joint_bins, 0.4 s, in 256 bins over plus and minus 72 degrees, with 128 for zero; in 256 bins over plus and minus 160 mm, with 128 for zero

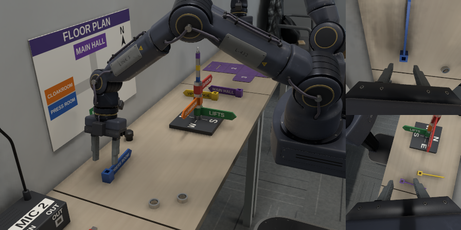R joints 9 23 -20 92 6 73 42, 411 -342 979, -13 36 -92, 94 33 0, 52. L joints 12 55 -4 67 -38 56 102, 581 392 829, -2 26 -97, -100 -7 0, 52. Torso joints 518. Base. Camera 17 1063 1381, 41 -80 -44, -90 -44 -4

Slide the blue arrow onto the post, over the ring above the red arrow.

128 128 128 128 128 128 128 121 129 131 128 128 127 126 129 121 127 128 128 128
